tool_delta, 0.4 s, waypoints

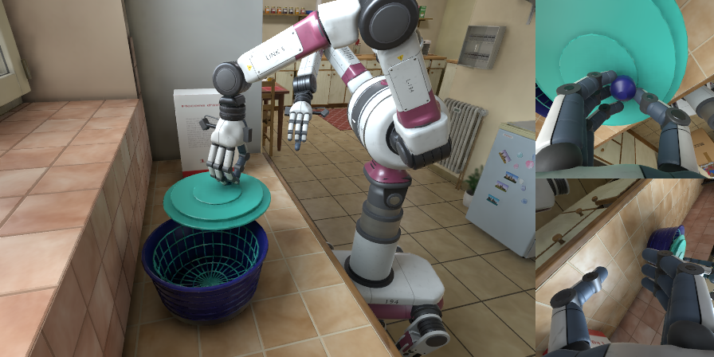R 109 367 984, -13 67 -73, -12 -74 -66, 47, tips 0 -33 145, 23 31 147, 0 31 147, -23 31 147. L -83 349 684, -4 100 -5, 57 6 82, 26, tips 0 20 144, 23 -19 146, 0 -23 147, -23 -7 142. Camera 567, 1 46 89, 100 -2 0

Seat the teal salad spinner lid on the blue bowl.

R500500500500500500499t500501500i500500500m500500500r500501500 L455420510501500500485t500481492i500514495m500520493r500500500
